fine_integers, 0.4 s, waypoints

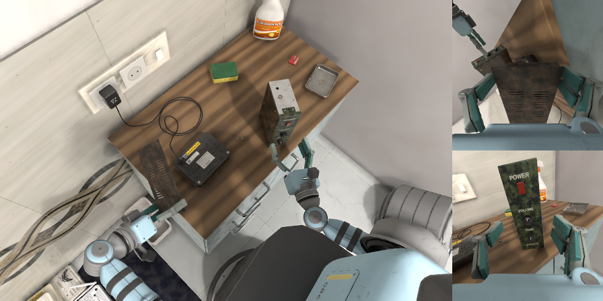R 291 -386 108, 76 -65 -9, -65 -74 -18, 90. L 457 -35 97, -9 -85 -52, 53 40 -75, 111. Camera 247 53 952, 20 -34 -92, -80 -59 4
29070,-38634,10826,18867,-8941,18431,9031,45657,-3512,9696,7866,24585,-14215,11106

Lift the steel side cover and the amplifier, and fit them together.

29274,-38860,11578,18114,-6737,18029,9029,45666,-3456,9709,7875,24471,-14138,10155
